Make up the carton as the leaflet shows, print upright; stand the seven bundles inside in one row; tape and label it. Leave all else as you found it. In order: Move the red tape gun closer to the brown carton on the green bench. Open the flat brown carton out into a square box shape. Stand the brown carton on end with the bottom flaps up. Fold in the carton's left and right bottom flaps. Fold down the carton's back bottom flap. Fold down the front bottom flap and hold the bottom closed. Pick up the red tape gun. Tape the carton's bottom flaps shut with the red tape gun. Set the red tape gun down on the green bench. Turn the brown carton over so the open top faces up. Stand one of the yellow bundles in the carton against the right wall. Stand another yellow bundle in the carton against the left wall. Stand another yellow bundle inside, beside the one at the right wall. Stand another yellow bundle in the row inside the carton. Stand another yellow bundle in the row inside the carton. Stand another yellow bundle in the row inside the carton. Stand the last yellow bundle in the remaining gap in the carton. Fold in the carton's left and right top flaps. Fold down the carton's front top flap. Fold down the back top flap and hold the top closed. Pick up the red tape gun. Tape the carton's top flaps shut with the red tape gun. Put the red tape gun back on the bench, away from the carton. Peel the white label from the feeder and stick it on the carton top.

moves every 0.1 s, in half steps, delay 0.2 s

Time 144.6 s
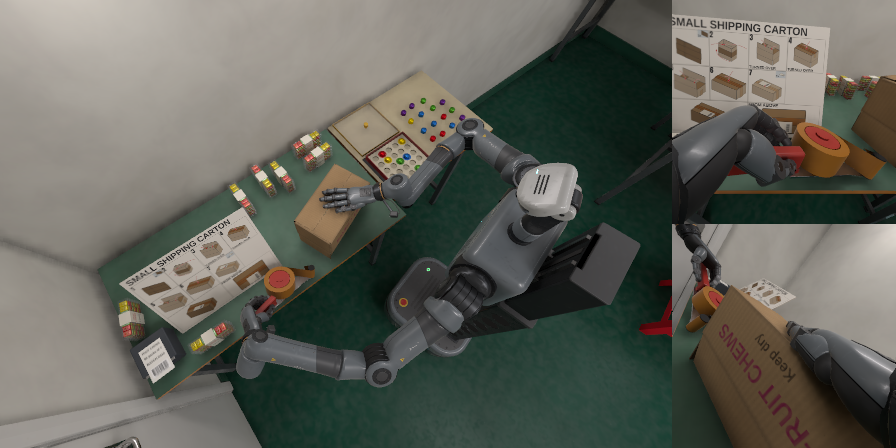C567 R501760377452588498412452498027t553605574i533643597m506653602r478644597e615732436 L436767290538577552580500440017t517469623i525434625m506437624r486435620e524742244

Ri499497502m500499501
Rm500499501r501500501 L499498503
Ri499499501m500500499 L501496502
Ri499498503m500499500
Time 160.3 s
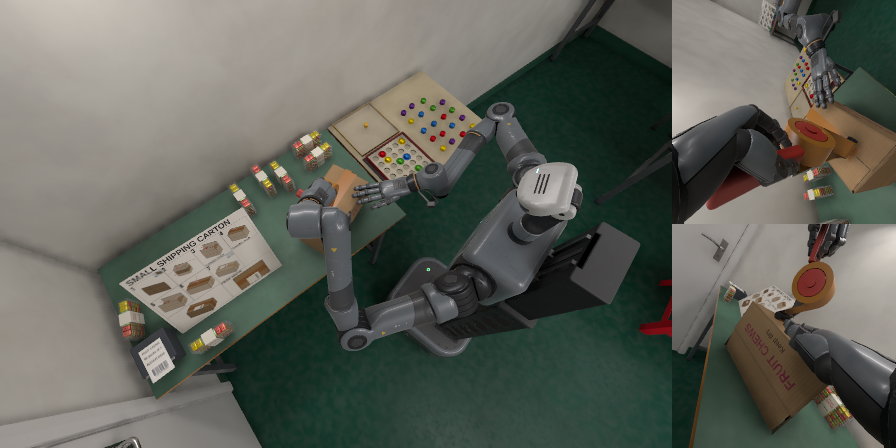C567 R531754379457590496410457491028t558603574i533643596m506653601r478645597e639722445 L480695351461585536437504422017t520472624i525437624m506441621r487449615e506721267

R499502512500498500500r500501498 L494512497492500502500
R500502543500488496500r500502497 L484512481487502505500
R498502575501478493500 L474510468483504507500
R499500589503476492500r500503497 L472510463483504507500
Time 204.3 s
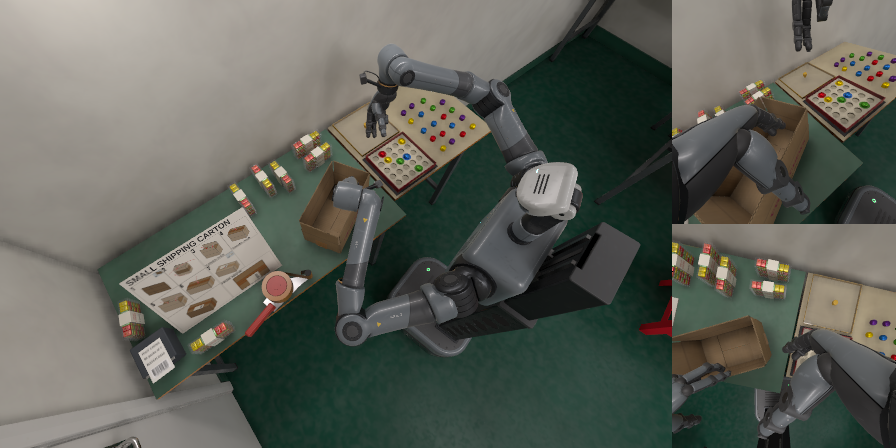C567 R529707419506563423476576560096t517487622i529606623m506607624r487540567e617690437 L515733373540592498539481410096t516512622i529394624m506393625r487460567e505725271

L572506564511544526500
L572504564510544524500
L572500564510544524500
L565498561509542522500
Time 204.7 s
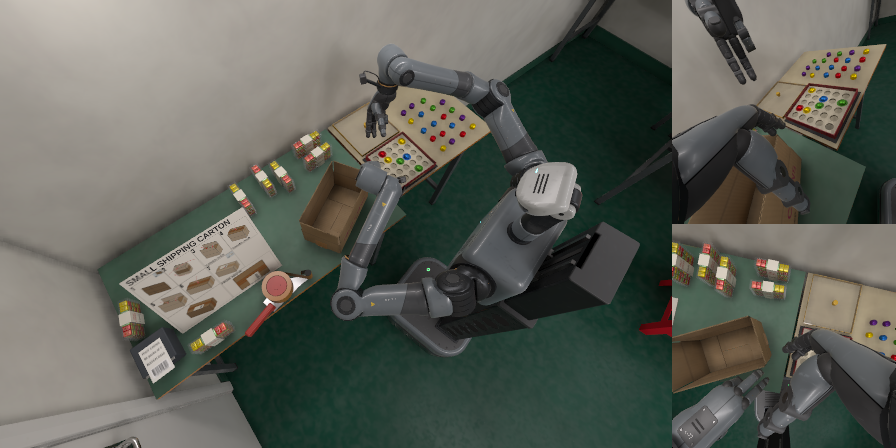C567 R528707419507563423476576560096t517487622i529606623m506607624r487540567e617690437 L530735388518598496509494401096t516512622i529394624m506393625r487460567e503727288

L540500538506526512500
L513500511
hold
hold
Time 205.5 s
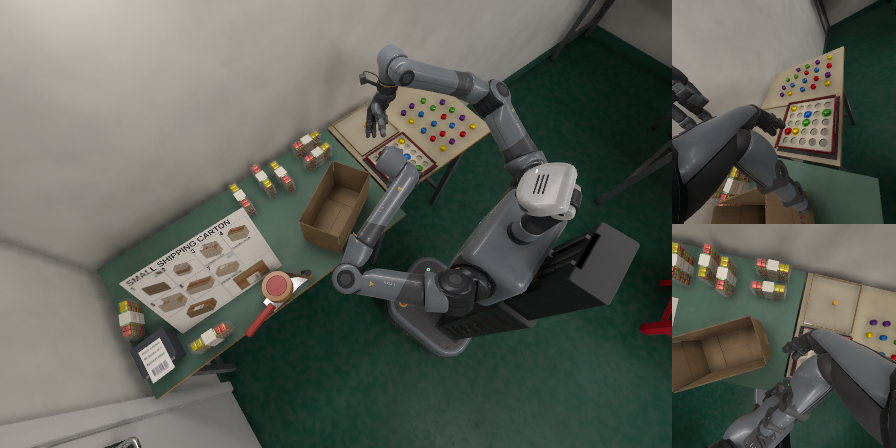C567 R528707419506563423476576560096t517487622i529606623m506607624r487540567e617690437 L544736401500600500477500403096t516512622i529394624m506393625r487460567e504726303

hold
R500500500
hold
hold
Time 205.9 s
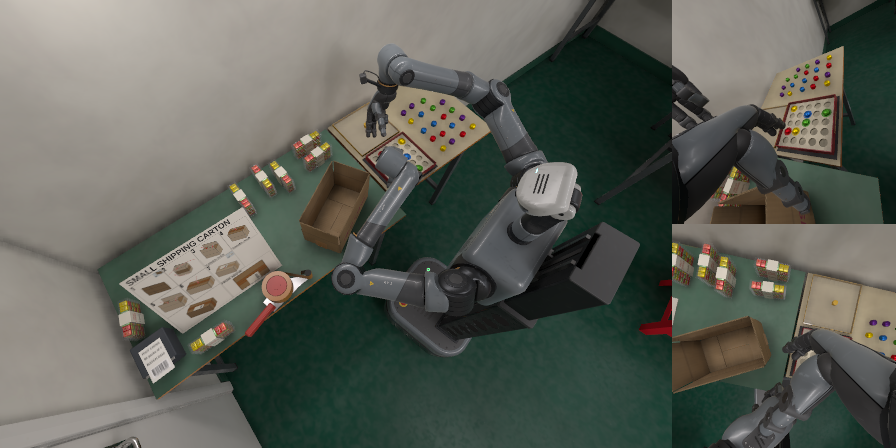C567 R528707419506563423476576560096t517487622i529606623m506607624r487540567e617690437 L544736401500600500477500403096t516512622i529394624m506393625r487460567e504726303

R500496500 L500496500
R500482500e499486498 L500484500e500480500
R500466500e500468500 L502468499e499464498
R502458499e500458500 L502458499e499456498
R502462499e500460500 L502460499e500460500
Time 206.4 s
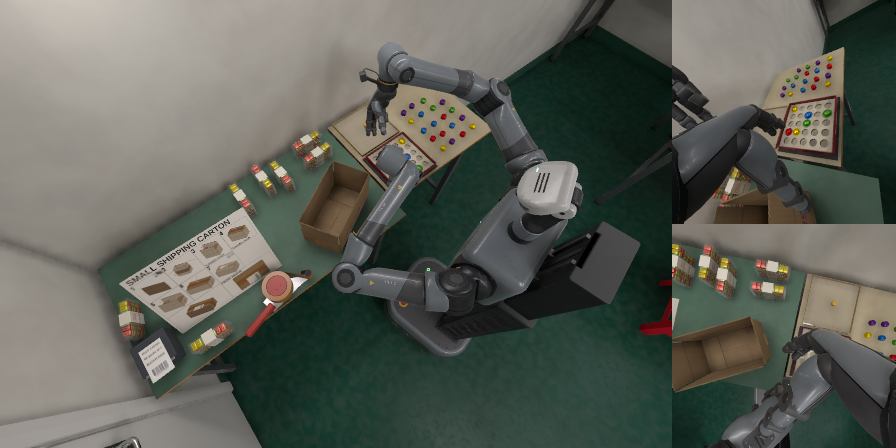C567 R528704420506563423476576560096t517487622i529606623m506607624r487540567e617689437 L544733401500600500477500403096t516512622i529394624m506393625r487460567e504724303

R500472500e500470500 L500472500e500472500
hold
hold
R500500500 L500500500
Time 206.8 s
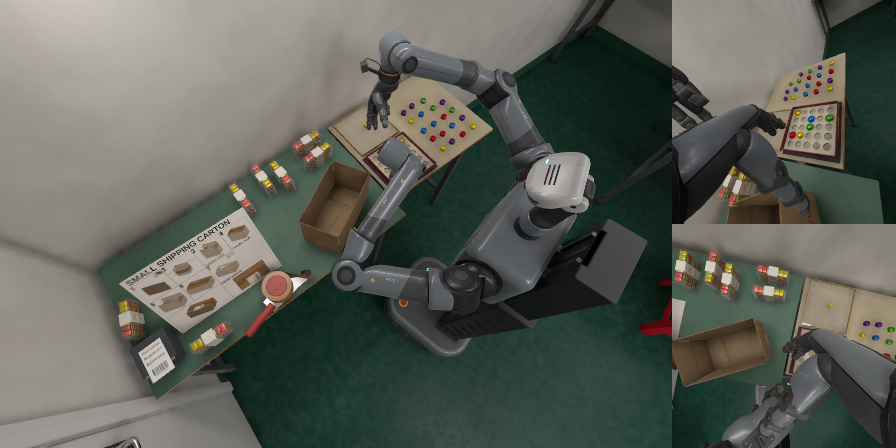C567 R529697420506563423476576560096t517487622i529606623m506607624r487540567e617681437 L544726401500600500477500403096t516512622i529394624m506393625r487460567e504716303

hold
hold
hold
B500500504
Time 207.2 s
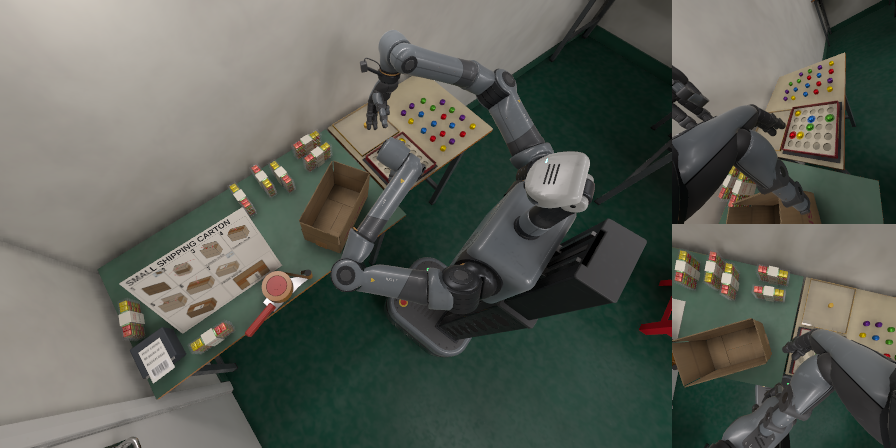C567 R528697420506563423476576560096t517487622i529606623m506607624r487540567e617681437 L544726401500600500477500403096t516512622i529394624m506393625r487460567e504716303

B500500511
B500500519
B500500526
R498500496 B500500533
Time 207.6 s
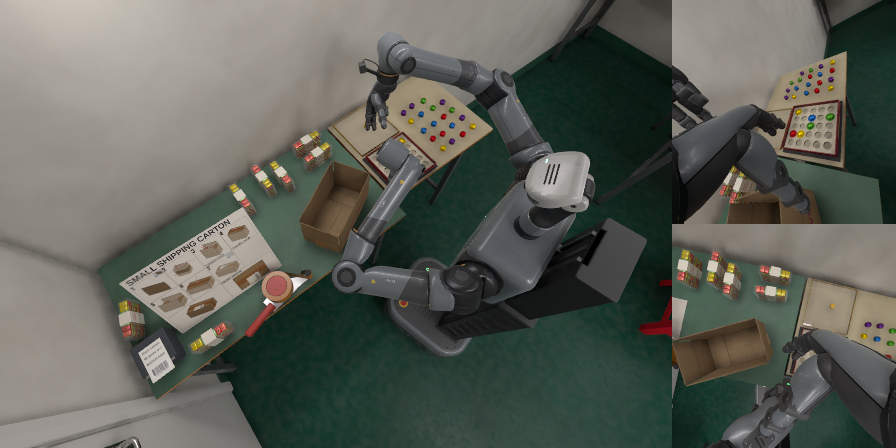C567 R527697418508563423475576560096t517487622i529606623m506607624r487540567e615681437 L543726400500600500479500402096t516512622i529394624m506393625r487460567e504715301

B500500539
R499500498 L499500498 B500500545
B500500550
R499498498 L499498498 B500500556
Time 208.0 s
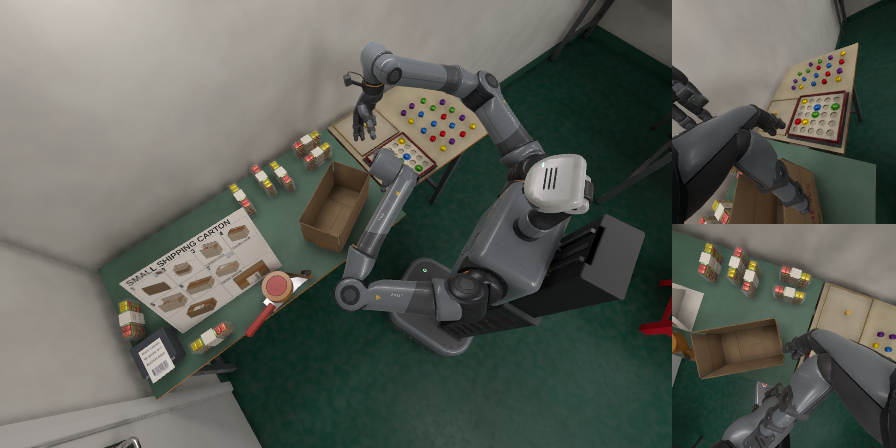C567 R517697407516563424469576557096t517487622i529606623m506607624r487540567e604681435 L534726391500600500489500401096t516512622i529394624m506393625r487460567e506715290

B500500561
B500500566
R500500498 L500500498 B500500570
B500500574
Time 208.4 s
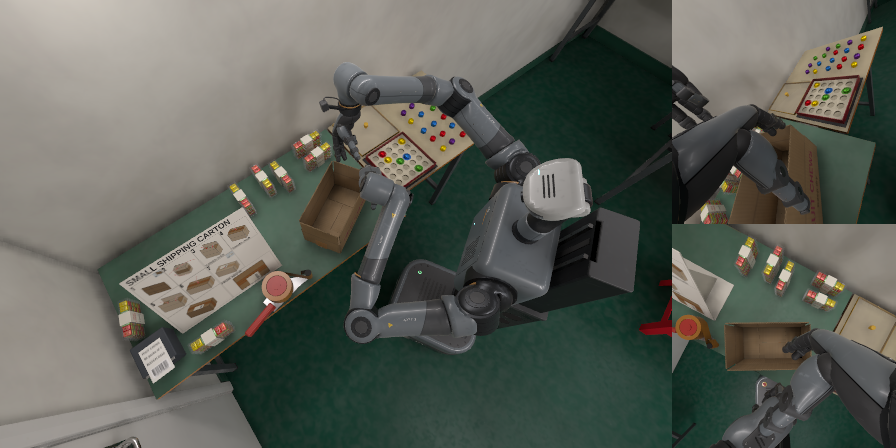C567 R503697386529563428460576551096t517487622i529606623m506607624r487540567e585681430 L523726373500600500506500400096t516512622i529394624m506393625r487460567e512715270

B500500577
B500500580
B500500582
R502498498 B500500584
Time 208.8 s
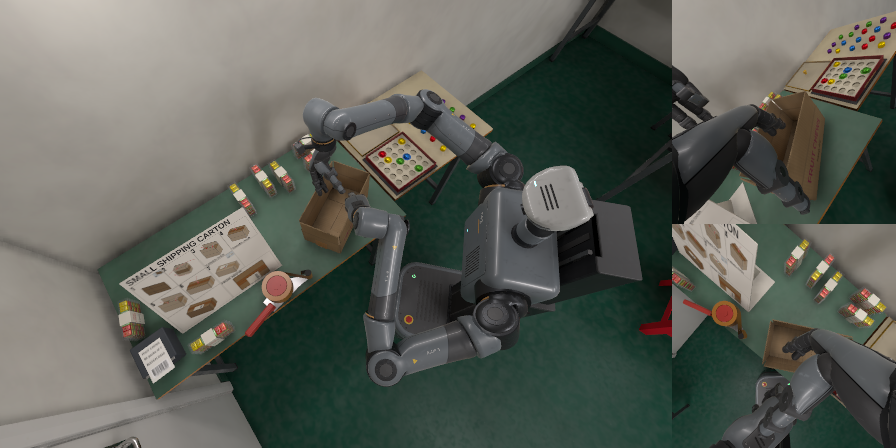C567 R490697357544563436450576541096t517487622i529606623m506607624r487540567e561681418 L513726349500600500529500404096t516512622i529394624m506393625r487460567e525715246

B500500585
B500500585
B500500585
B500500585
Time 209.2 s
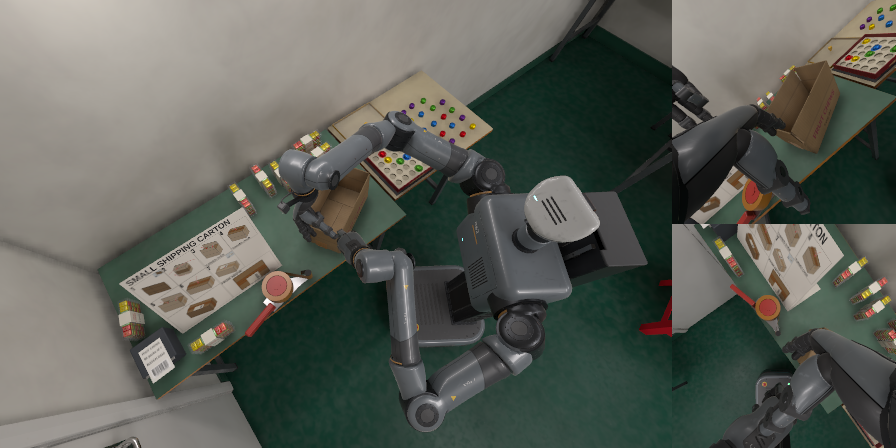C567 R484697321559563449441576527096t517487622i529606623m506607624r487540567e538681398 L508726319500600500552500414096t516512622i529394624m506393625r487460567e546715223

B500500583
B500500580
B500500577
B500500573
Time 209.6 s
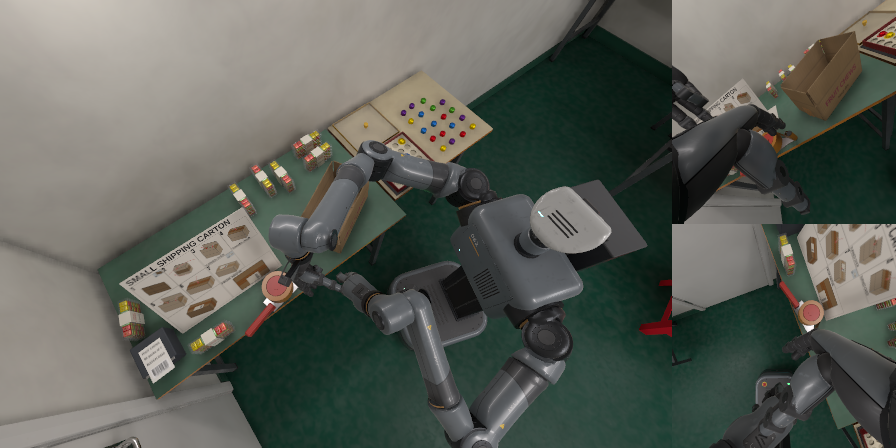C567 R488697285570563466436576511096t517487622i529606623m506607624r487540567e520681373 L511726289500600500571500430096t516512622i529394624m506393625r487460567e572716206

B500500570
B500500566
B500500561
B500500556
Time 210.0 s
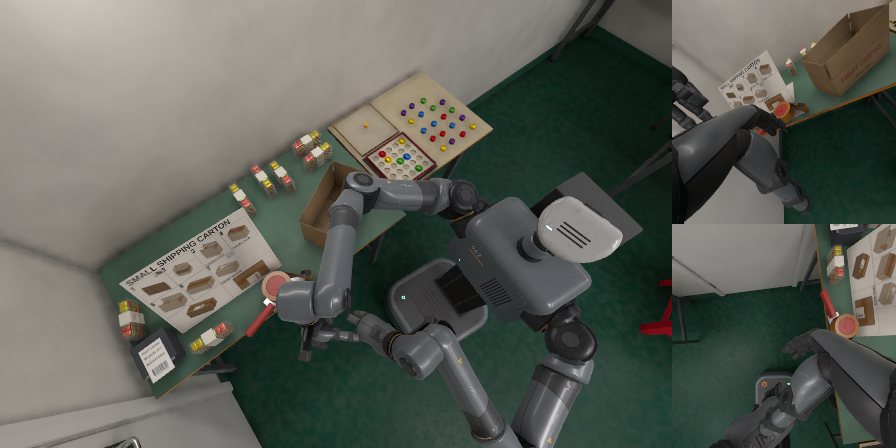C567 R498697256575563482435576497096t517487622i529606623m506607624r487540567e510681348 L520726265500600500585500447096t516512622i529394624m506393625r487460567e598716197

B500500549
R498500504 B500500544
L500500503 B500500537
B500500531
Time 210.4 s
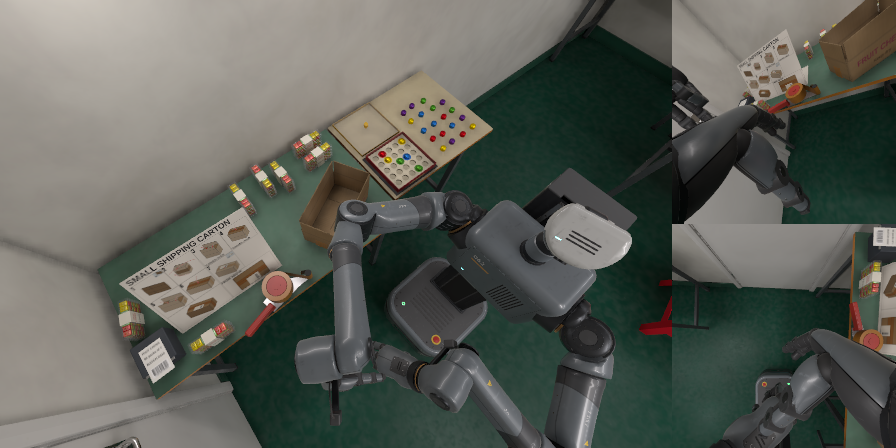C567 R510697236577563494437576486096t517487622i529606623m506607624r487540567e506681328 L530726248500600500592500462096t516512622i529394624m506393625r487460567e619716194

B500500524
B500500518
R499500503 L499500503 B500500511
hold
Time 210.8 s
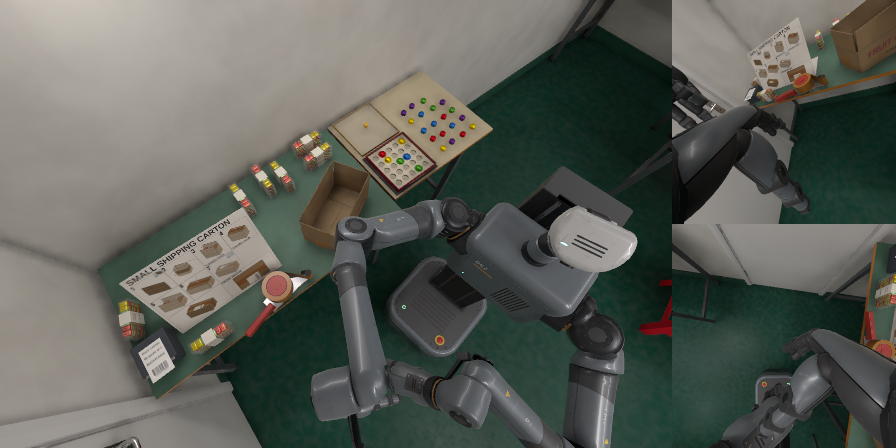C567 R517697226577563501438576481096t517487622i529606623m506607624r487540567e506681316 L537726240500600500595500470096t516512622i529394624m506393625r487460567e631716193

B504500496
R498500501 L498498501 B511500488
B519500480
B526499473
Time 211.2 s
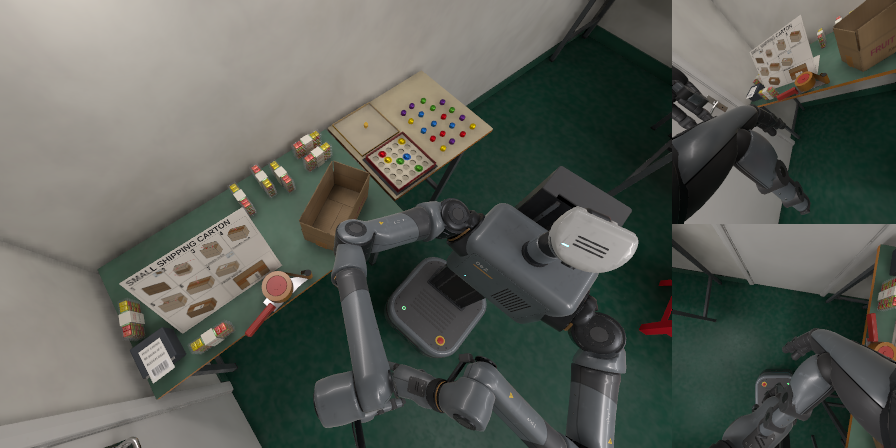C567 R518697225577563502438576480096t517487622i529606623m506607624r487540567e505681313 L537726239499600500596500471096t516512622i529394624m506393625r487460567e633716193

R492504498 L493504497 B533499466
L496502501 B539499461
B545498456
B550498450
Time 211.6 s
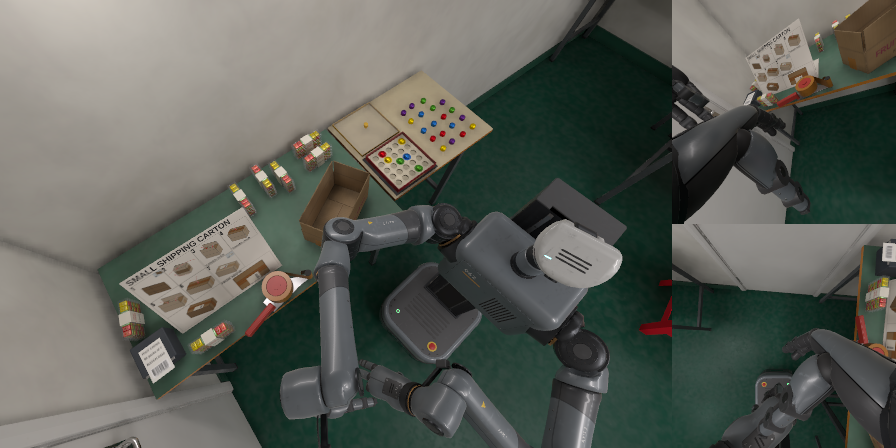C567 R504697226577563496437576485096t517487622i529606623m506607624r487540567e498681315 L524726238500600500593500464096t516512622i529394624m506393625r487460567e616715186

R497500500 B555497446
B559497443
B563496439
R497502503 L497500503 B565496438
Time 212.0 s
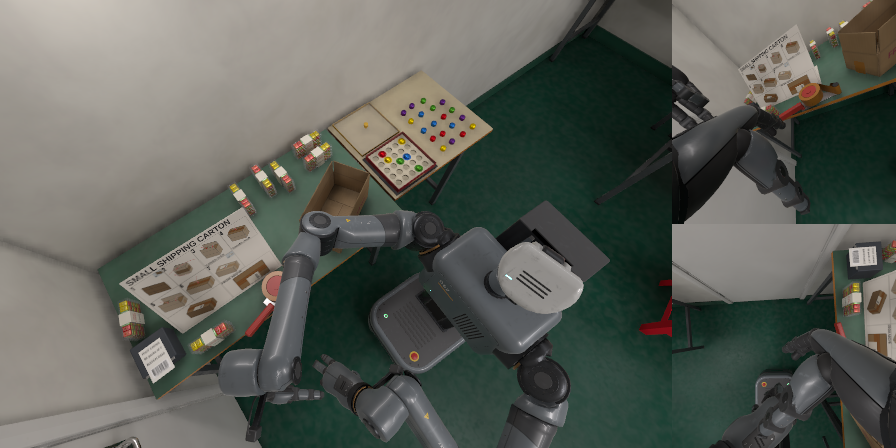C567 R472697231575563483435576496096t517487622i529606623m506607624r487540567e483681320 L494726241499600500586500449096t516512622i529394624m506393625r487460567e581715174

B567496436
B567496435
B567496435
B567496435
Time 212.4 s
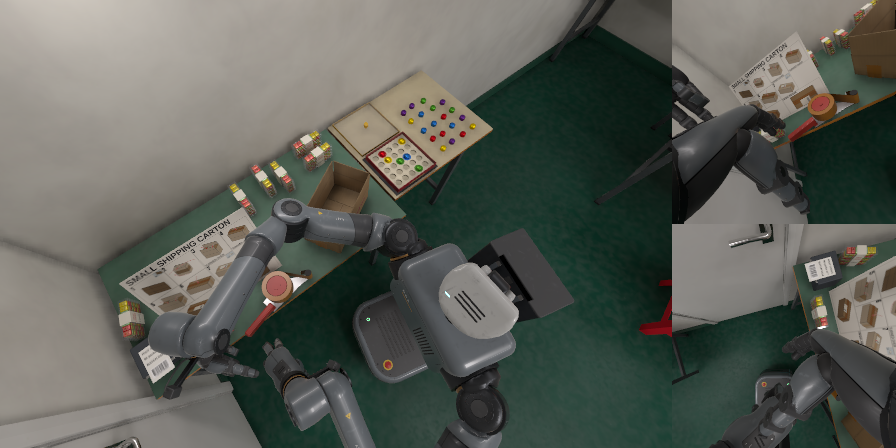C567 R440697242572563470435576507096t517487622i529606623m506607624r487540567e465681329 L464726248500600500576500435096t516512622i529394624m506393625r487460567e533715167

B565496437
B562496439
R501498503500502500500 B559496443
B555497448
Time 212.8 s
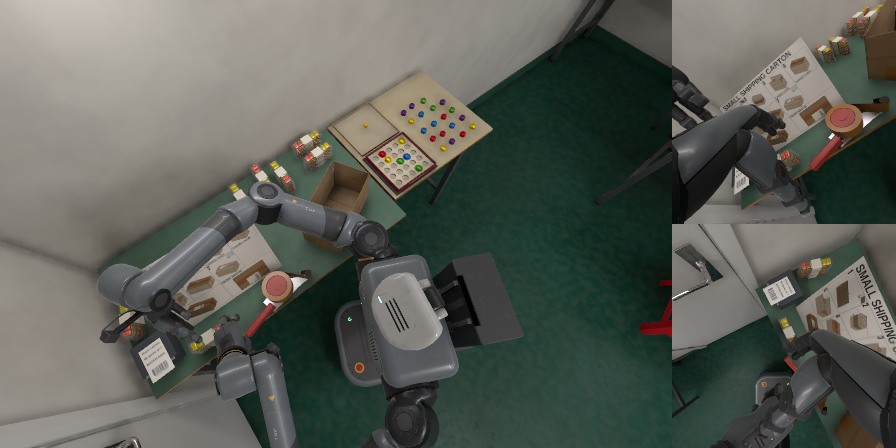C567 R403697264563563455439576521096t517487622i529606623m506607624r487540567e449681342 L427726264500600500560500420096t516512622i529394624m506393625r487460567e483715170

R504498499500500500500 B551497453
L502500499 B545497457
B540498462
B533498470
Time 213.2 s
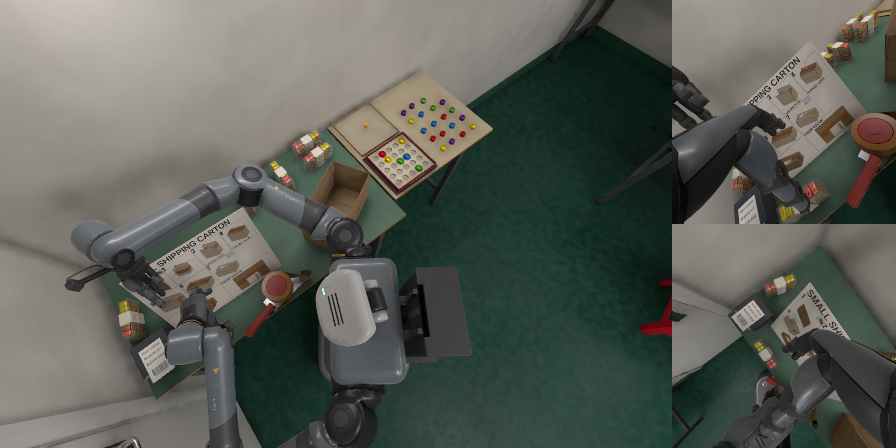C567 R380697285555563445443576531096t517487622i529606623m506607624r487540567e437681354 L404726282500600500546500411096t516512622i529394624m506393625r487460567e442715179

B526499477
R505496497 B519499482
R505496495 L505496497 B512499490
hold
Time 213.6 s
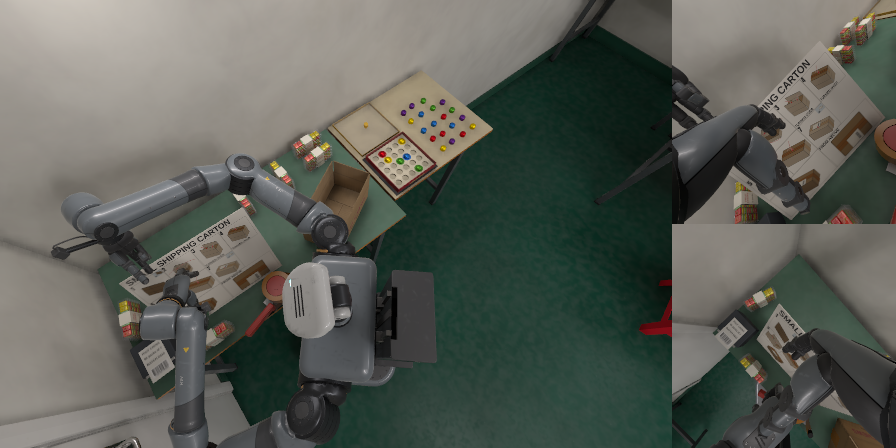C567 R369697298550563441446577535096t517487622i529606623m506607624r487540567e431681363 L392726292500600500538500408096t516512622i529394624m506393625r487460567e418715189

hold
hold
hold
hold
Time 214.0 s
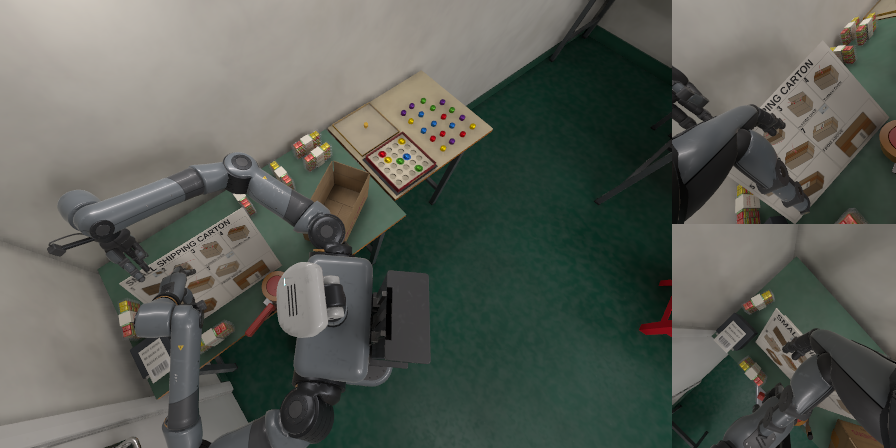C567 R367697299550563440447576536096t517487622i529606623m506607624r487540567e429681364 L390726293500600500537500407096t516512622i529394624m506393625r487460567e414715190

hold
hold
hold
hold
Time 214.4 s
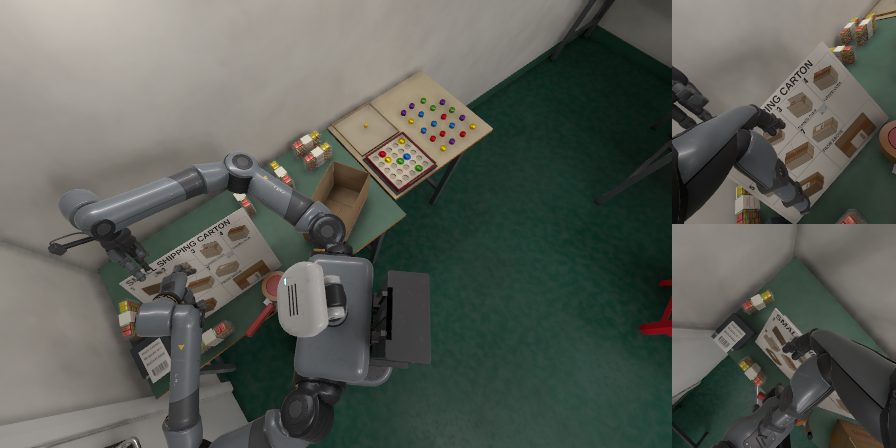C567 R367697300549563440447576536096t517487622i529606623m506607624r487540567e429681365 L390726294500600500537500407096t516512622i529394624m506393625r487460567e414715190

L500500500
hold
L500500500
hold
hold
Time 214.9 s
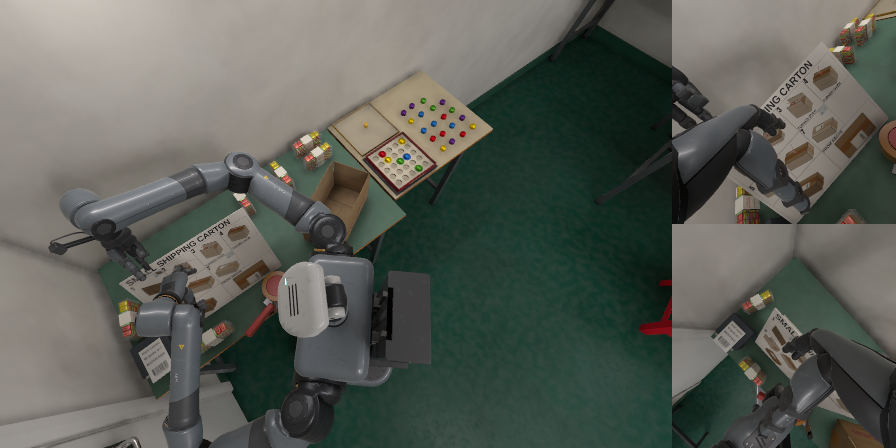C567 R367697300549563440447576536096t517487622i529606623m506607624r487540567e429681365 L390726294500600500537500407096t516512622i529394624m506393625r487460567e413715190

hold
hold
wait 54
R480528485505488509500t500505501i500496501m500498500 L496492465
R457558470512476518500t500513502i499489501m500493500 L493484431
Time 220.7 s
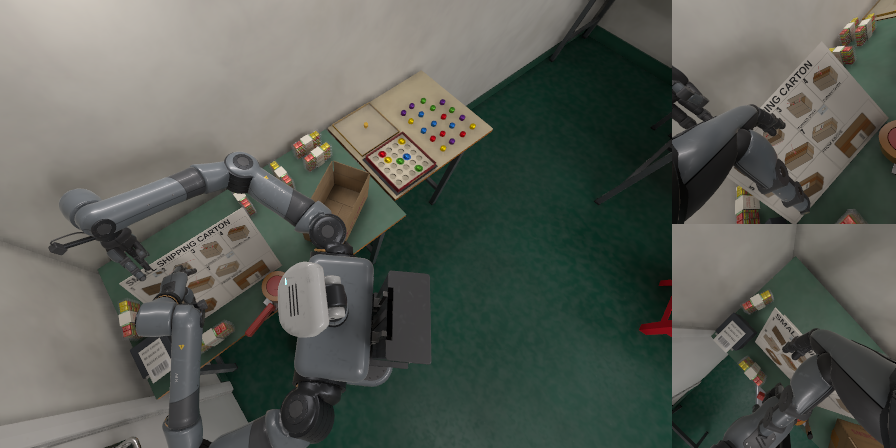C567 R367697300549563440447576536096t517487622i529606623m506607624r487540567e429681365 L390726294500600500537500407096t516512622i529394624m506393625r487460567e414715190

R447568459515470522500t500518502i499485501m500487500 L489482412
R445564459517470524500t500515501i499487500m500487500 L487482410
R444562465517466526500t500512500i499488500m500487500 L489482416
R442558468518464529500t500506500i499489500m500488500 L492482420
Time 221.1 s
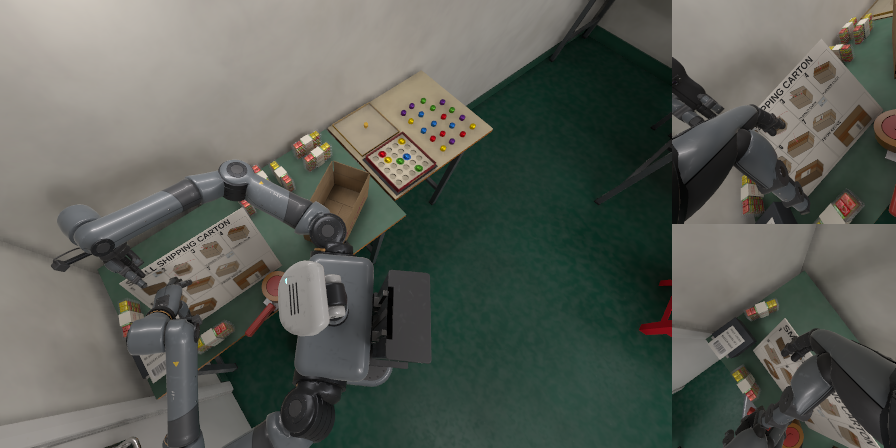C567 R360707296550572452434568533083t517498624i528595625m506600624r487540567e425684358 L389723282499600500537501407096t516512622i529394624m506393625r487460567e418715181

R440556468520462529500t500507500i500495500m500488500 L492482420
R436558465522462531500t500505500i500495500m500495500 L492482422
R436558465524460531500t500499500i500499500m500499500e489512448 L495490449
R437558470524460531500t500506500i500495500m500498500r500500499
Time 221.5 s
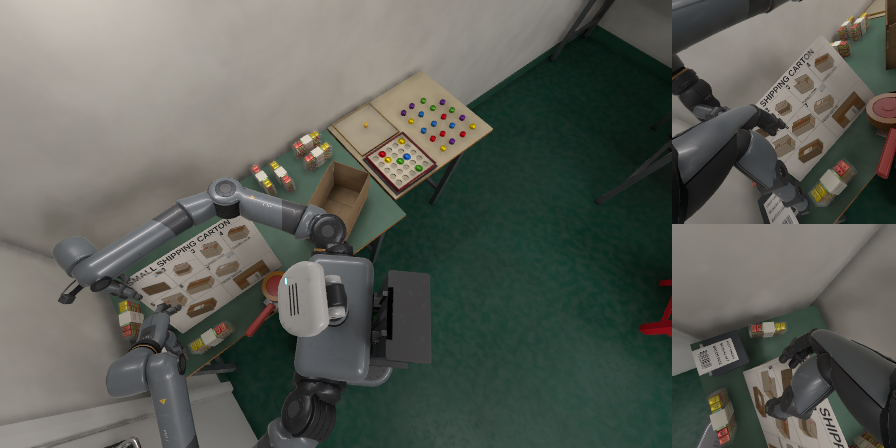C567 R347720289545586475416550521057t517509624i527582625m506584624r487540567e420687346 L387719264499600500537501407096t516512622i529394624m506393625r487460567e428714169

R439560476524460531500t500501500i500499500 L500500502
R440564478522458531500t500505500i500497500
R442566478522460531500t500499500i500501500
R446570481522462529500
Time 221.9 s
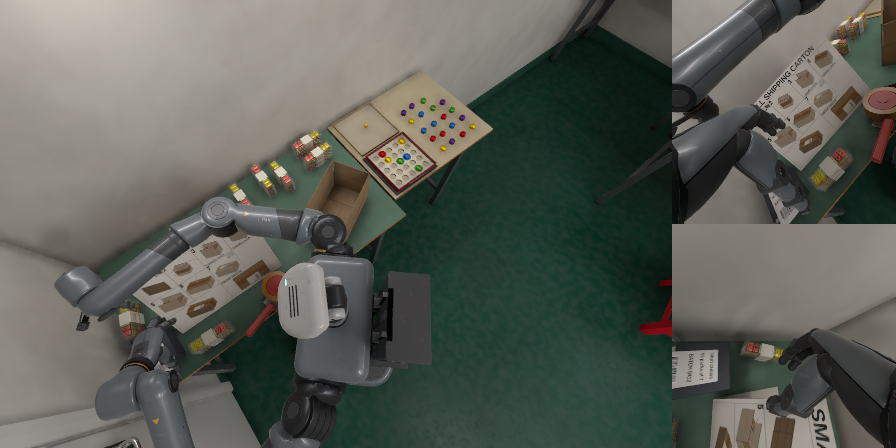C567 R334731284530595500405530503051t517513624i527579625m506582624r487540567e417691335 L386718257499600500537501407096t516512622i529394624m506393625r487460567e431714166

R448574483522462529500
R451574488523464527500
R460580495518470520500
R469578502510480515500e502540482
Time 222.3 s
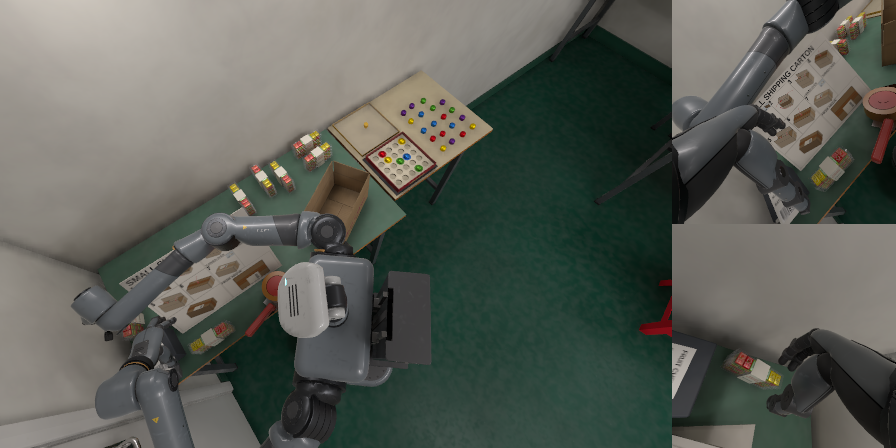C567 R320748280503597524404509475050t517514624i527580625m506580624r487540566e416699327 L386718257500600500537500407096t516512622i529394624m506393625r487460567e431714166

R483550504505490509500
hold
hold
hold
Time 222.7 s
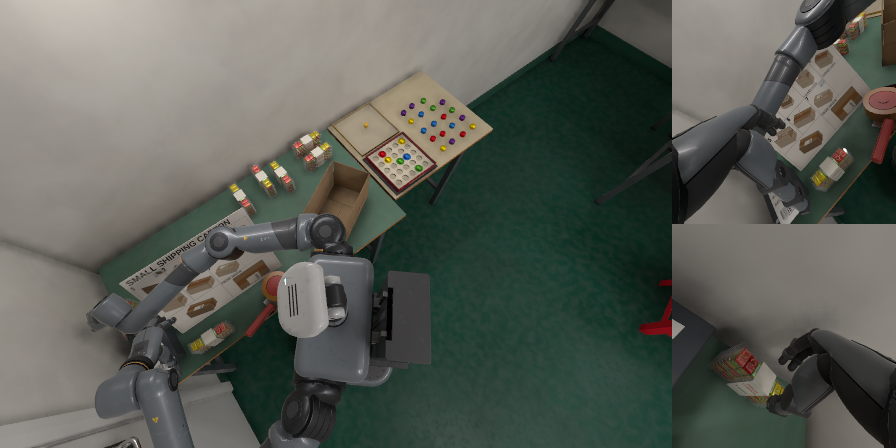C567 R313763281489594532408502461050t517513624i527580625m506580624r487540566e417707322 L386718258500600500537500407096t516512622i529394624m506393625r487460567e431713166

hold
hold
R498502498 L498500500
L496500499
hold
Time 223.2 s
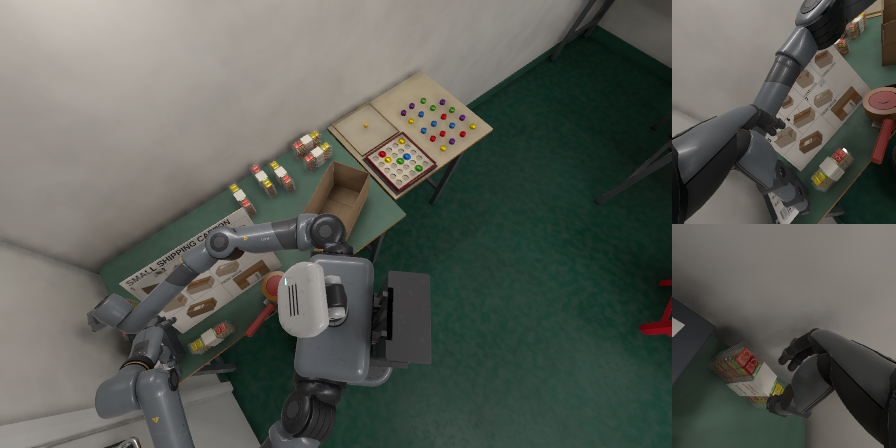C567 R313763280488594532408502461050t517513624i527580625m506580624r487540566e417707323 L386718258500600500537500407096t516512622i529394624m506393625r487460567e431713166

hold
hold
R502516496500502500500
R505532493
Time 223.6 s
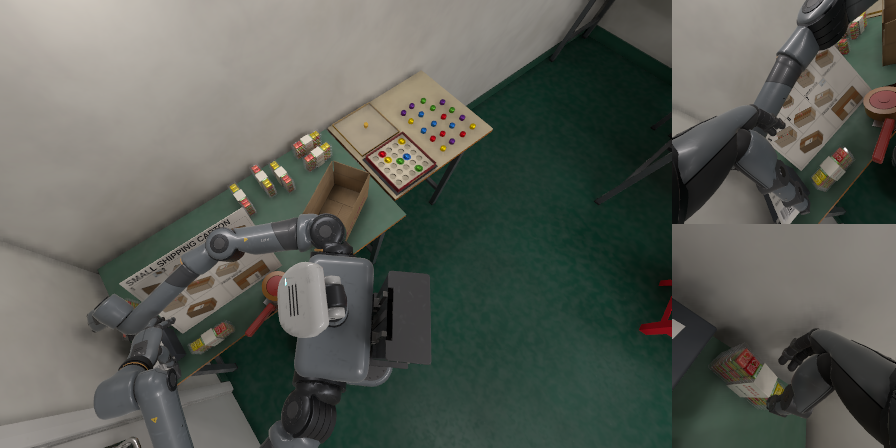C567 R313763280488594532408502461050t517513624i527580625m506580624r487540566e417707322 L385718258500600500537500407096t516512622i529394624m506393625r487460567e431713166

R503536494
R500530498
R500528500
R502526498
